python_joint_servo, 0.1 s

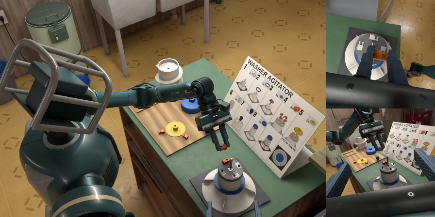R joints 9 40 25 111 -61 80 -53, 415 -276 337, 36 93 -6, 93 -36 11, 110. L joints 58 19 -42 94 -104 86 -25, 504 -11 244, 10 -66 -75, -99 -15 1, 23. Torso joints 454. Base. Camera 164 -701 1202, 15 69 -71, 95 -29 -8
right.servo_j([0.162, 0.702, 0.431, 1.940, -1.066, 1.398, -0.932])
right.gripper.move(0.110)
left.servo_j([1.016, 0.330, -0.739, 1.635, -1.816, 1.496, -0.429])
left.gripper.move(0.023)
torso.move(0.454)
base.move(0.000, 0.000, 0.000)

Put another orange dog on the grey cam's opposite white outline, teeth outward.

left.servo_j([1.084, 0.194, -0.770, 1.487, -1.871, 1.474, -0.433])
left.gripper.move(0.020)
